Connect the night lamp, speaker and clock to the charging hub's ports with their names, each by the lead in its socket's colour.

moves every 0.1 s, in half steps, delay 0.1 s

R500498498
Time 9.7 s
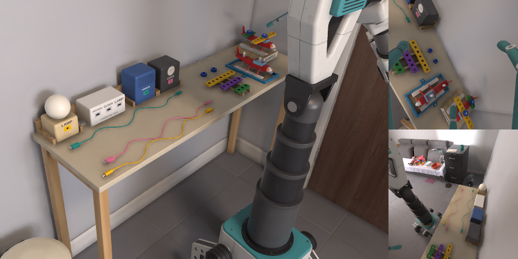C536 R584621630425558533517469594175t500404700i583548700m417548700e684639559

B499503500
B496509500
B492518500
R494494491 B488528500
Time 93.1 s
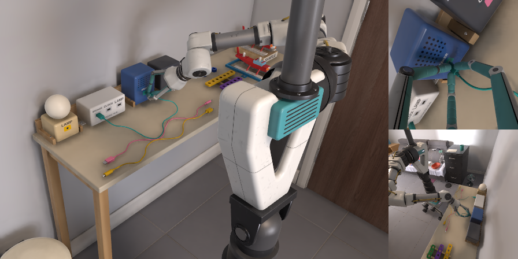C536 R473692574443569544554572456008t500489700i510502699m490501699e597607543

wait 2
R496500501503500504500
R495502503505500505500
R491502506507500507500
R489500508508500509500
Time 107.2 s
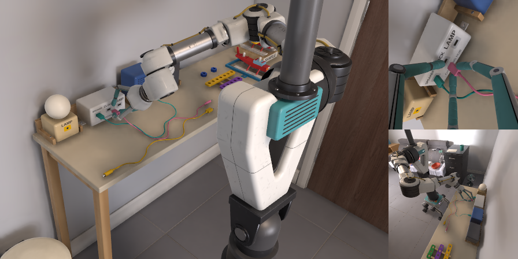C536 R447691539445567549550574455022t500475700i512506701m487507700e559604541

R492504500508498509500
R492502500
R492500502
R492500502e494496499
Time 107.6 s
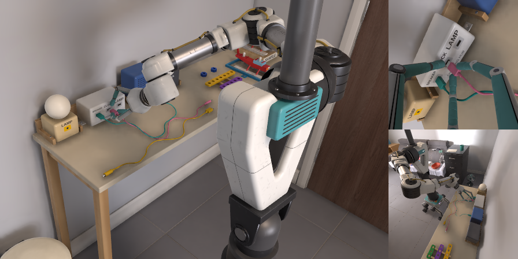C536 R446692539441563551547578459022t500475700i512506701m487507700e559606541

R492500502
R494500501
R496498501
hold
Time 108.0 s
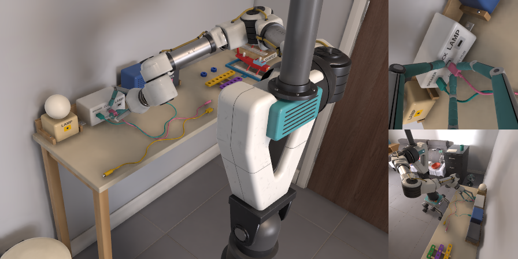C536 R445692540441563551547578459023t500475700i512507701m487507701e557606541

hold
Rt500514500i482490492m519489492
Ri481489492m520488492
Rm520490492
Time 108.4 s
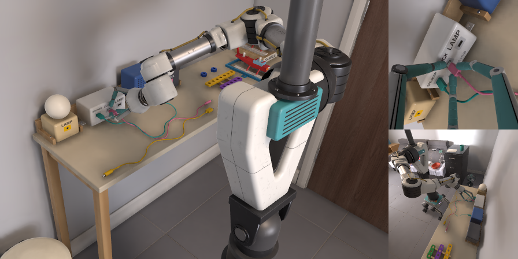C536 R445692540441563551547578459016t500483700i512504700m487504700e557606541

Ri481496493m519496494
Ri481498494
hold
hold
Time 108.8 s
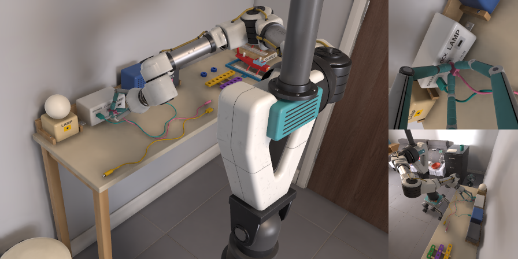C536 R445692540441563551547578459011t500489700i512502700m488502699e557606541

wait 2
R495498503
R493500505
R487500509
R486498511
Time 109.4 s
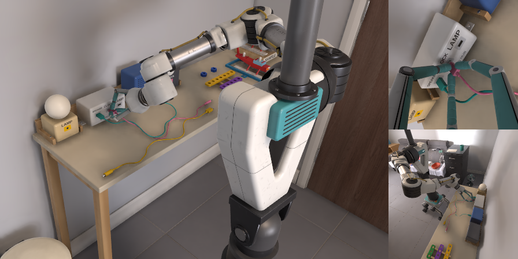C536 R445692540441563551547578459011t500489700i512503700m488503699e557606541

R483496516
R481496516
R482496514
R491498506
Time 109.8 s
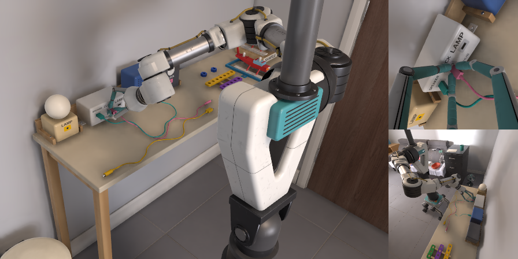C536 R442692542441563551547578459011t500489700i512504700m488504700e556606541

R498498500
R504500497
R507502495
R509502492
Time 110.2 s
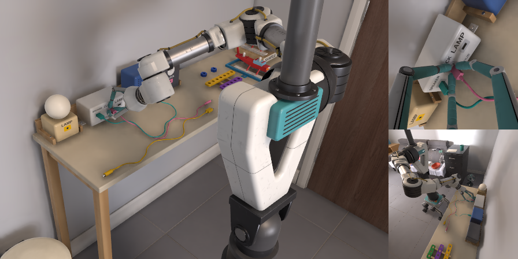C536 R442692542441563551547578459011t500489700i512504700m488503700e556606541

hold
hold
hold
hold
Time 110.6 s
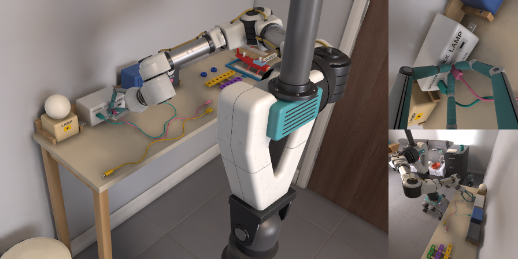C536 R443693541441563551547578459011t500489700i512503700m488502699e557607541

R501496496
R502494498
hold
R500494498
hold
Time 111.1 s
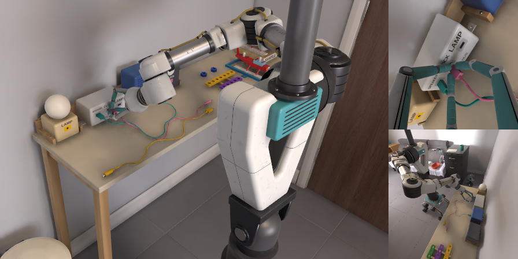C536 R444692541441563551547578459011t500489700i512504700m488502699e557606541

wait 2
R500494498
R498494498
hold
R496496501
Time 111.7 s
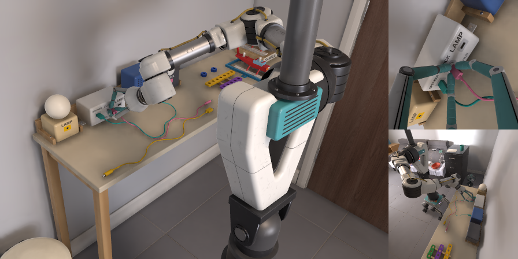C536 R443692541441563551547578459011t500489700i512504700m488502699e557606541

R496498501
R496498501
hold
hold
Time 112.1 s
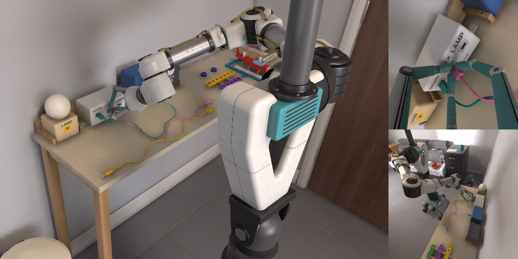C536 R443692541441563551547578459011t500489700i512504700m488502699e557606541

R505506495500500498500
R515514493497502496500
R521528494497502495500e506506501
R522538496e506510501
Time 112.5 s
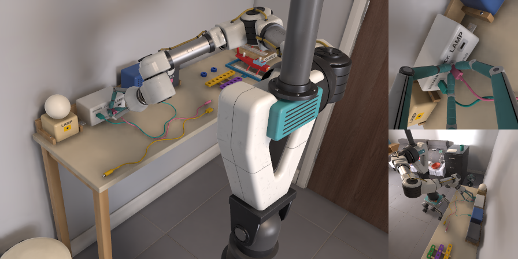C536 R444693541442563551548577458011t500489700i512504700m488502699e557606541

R514540497497500496500
R508536498
R502524498
R502512498
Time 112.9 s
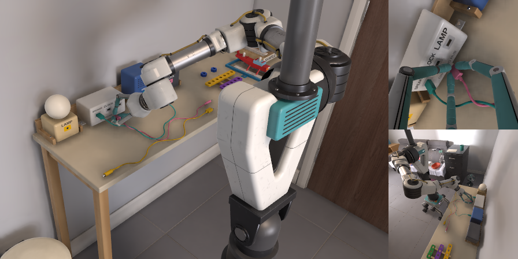C536 R446699541444565550549576457011t500489700i512504700m488501699e557608541

hold
hold
hold
Rt500497500i500503500m500507500
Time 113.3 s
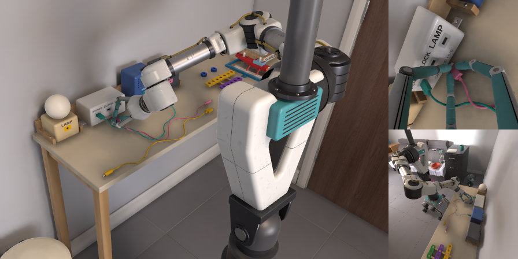C536 R447701541444566550549575456011t500489700i512504700m488500699e557609540

Rt500492500i504507500m495510500
Rt500493500i504507499m495512500
Ri504505499m497509500
Ri501501500
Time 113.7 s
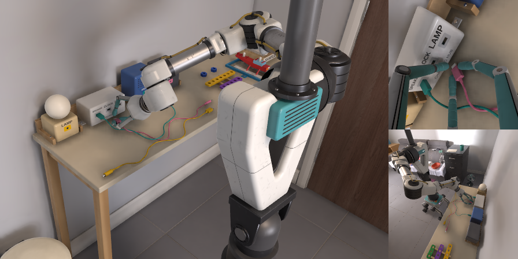C536 R447701541444566550549575456023t500482700i515510700m484509699e557609540

R501496496i500499500
R503492495
R506482491500504498500
R509470486500508498500m500502500
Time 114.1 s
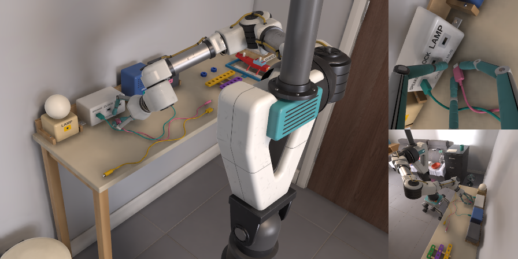C536 R447701541444566550549575456026t500482700i516510699m483512699e557609541

R512464477497512496500m500500501
R511466473497512496500m500499500
R508476478m501497500
Rm501497500
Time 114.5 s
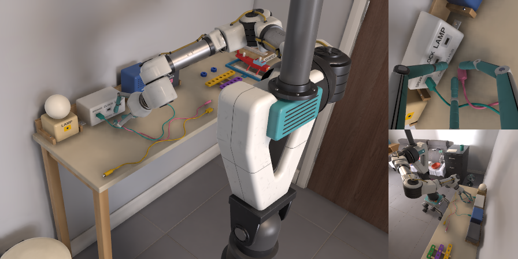C536 R449696538447567552548574453026t500482700i516510699m483513700e557608541

Rm501497500
R501496496500502500500
hold
R499498496
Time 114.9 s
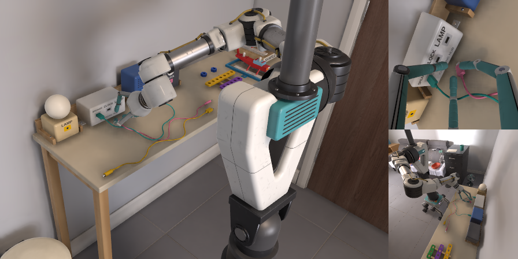C536 R449695537449568553547574452024t500482700i516510699m484509700e556607540

hold
Rt500483500i493496501m507496500
hold
hold
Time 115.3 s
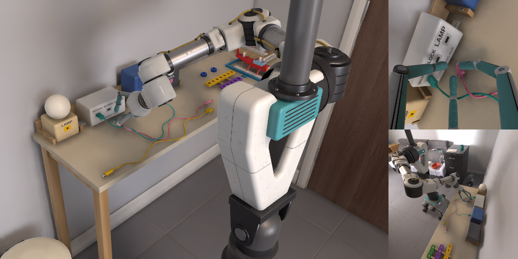C536 R449695537449568553547574451025t500477700i515509699m485508700e556607540

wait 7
Ri498498500m502499500
hold
hold
hold
hold
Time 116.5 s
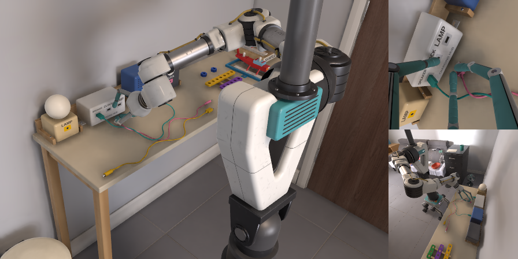C536 R449695537449568553547574451022t500465700i507504700m493504700e556607540

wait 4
R499498494500512500500
R498500488500526500500e458510486
R497500484500536500500
R496500482500540500500
R497500484500536500500
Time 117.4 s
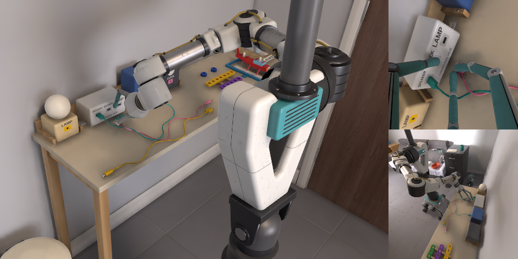C536 R449695536455568558542573447022t500465700i507504700m493504700e550609539

R497502486500530500500
R500508490502520500500
R500516492
R503522493
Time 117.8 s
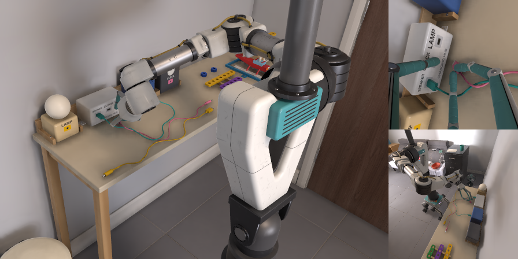C536 R450696535466568565532573440022t500465700i507504700m493504700e542612535

R502524491500502500500
R504524491
R504520491
R503516493
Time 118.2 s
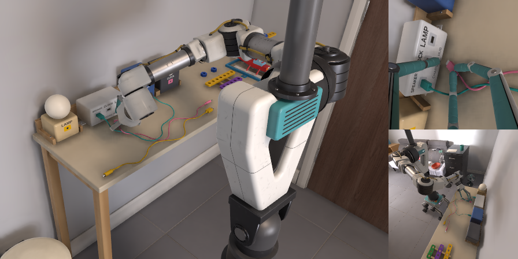C536 R450700534467568566530573439022t500465700i507504700m493504700e541615534

R501512496m499504501
R502510498m497509502
Rm495514504
Rm492519505
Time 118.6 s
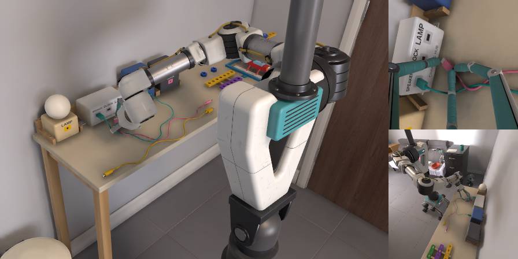C536 R450702533467568566530574439020t500465700i507504700m495499698e541616533

Rm489523506
Rm486521506
Rm485520506
Rm484518506
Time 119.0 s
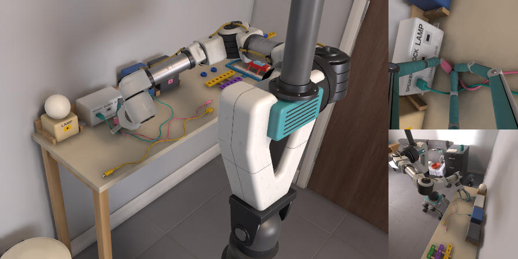C536 R451701533467568566530574439021t500465700i508504700m495505699e541616533

Rm482517506
R497500496t500506500i504503500m494502501
R497484495t500511500
R498470490500502498500t500512500m494502501e496480503
R498456482t500512500e492474502
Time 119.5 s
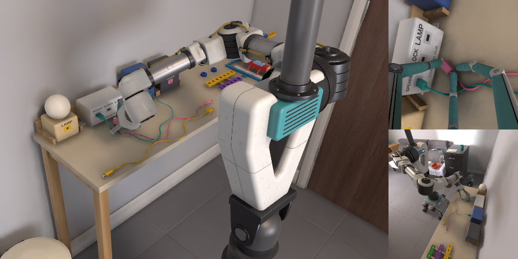C536 R451701533467568566530573439021t500473700i511507700m491506699e541616533

R501454473500504500500t500501500i497498499m502499500
R502458467t500508497i484491494m515491495
R502468471t500503500i501500500m499501500
R502480479
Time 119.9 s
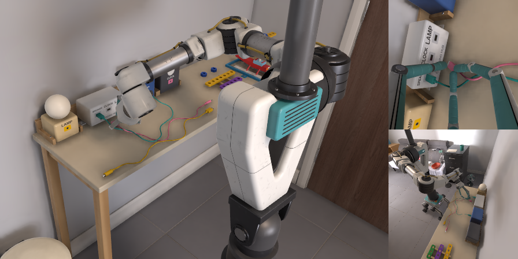C536 R451694529468568566529573438006t500483698i505502698m495502698e539612533

R500488490t500501502i507505502
Rt500503500
Rm499500500
hold
R500500498
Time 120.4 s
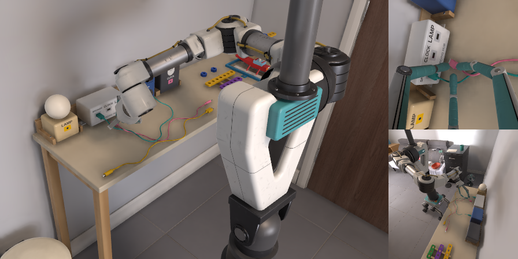C536 R451693528468568566529573438015t500486699i512507700m488507699e538611533

R497512507500492500500
R493526516500484500500
R492538522500476500500
R494542520500474500500
R494540513500480500500
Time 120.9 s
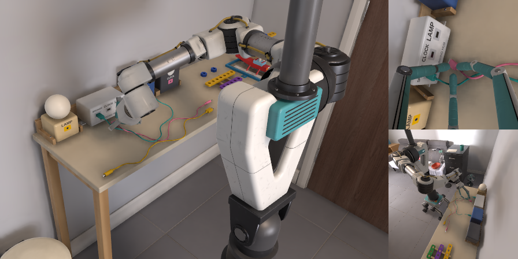C536 R450696530464568564533573440015t500486699i512507700m488507699e541612534

R497534507
R498522502
hold
R500504498m500502500
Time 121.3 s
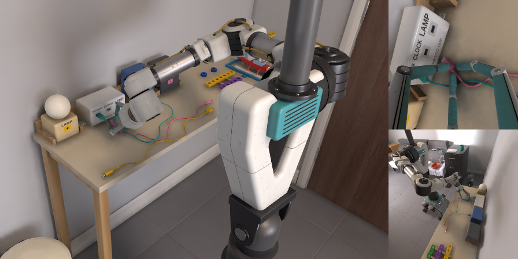C536 R449702532459568561538573444014t500486699i512506699m488505699e544614535

Rm501503500
Ri501503501m501504501
Ri501504501
Rm500505501
Ri501505501
Rt500501500i482493495m518493495
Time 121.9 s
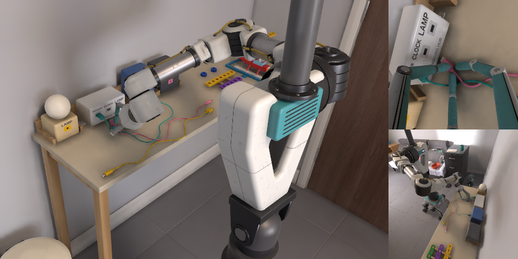C536 R448702532459568560538573444013t500486699i512505699m489505699e544615535

Ri481492494m519492494
Ri484493495
Ri486497495
Ri485497495m514498495
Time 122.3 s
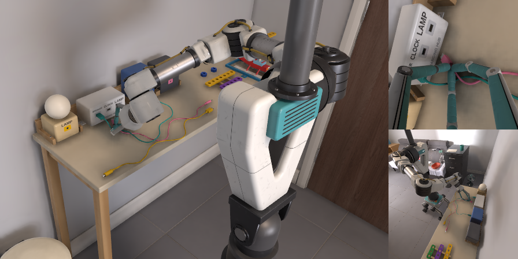C536 R449703532459568560538573443002t500487699i505500698m495499697e544615535

Ri485497495m516497495
Ri484496495
Ri483496494m517496494
hold
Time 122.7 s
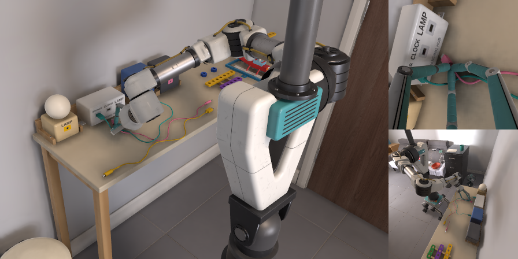C536 R449703532459568560538573443002t500487699i505499698m495498698e544615535

hold
hold
R499486496502502500500t500501500i507508501m493509501
R499474494502506500500t500499500i510511501m490512501e492484500
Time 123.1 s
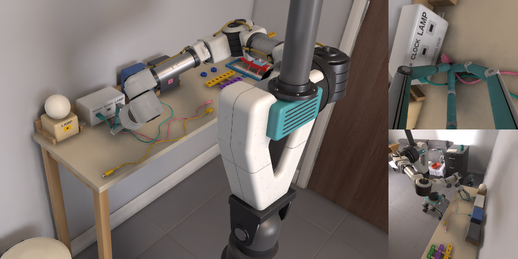C536 R449703532459568560538573444002t500487699i504499698m495498698e544615535

R500462490500510500500t500499500i511511501m490512501
R499460486500512500500i506504501m494505501
R500462482500512500500i500499500m500499500
R502466477500510500500m502497500
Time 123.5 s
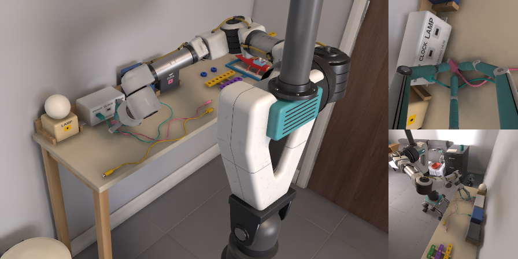C536 R449697531462568563535573442020t500486699i515510700m486510699e542612535

R502476481i498498500
R502486487
hold
hold
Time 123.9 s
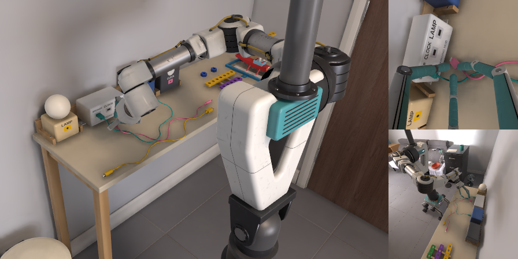C536 R449694528464568564533573441015t500486699i512507699m488507699e540611534

hold
R495508505
R492520512
R491532516502502500500
R491536516
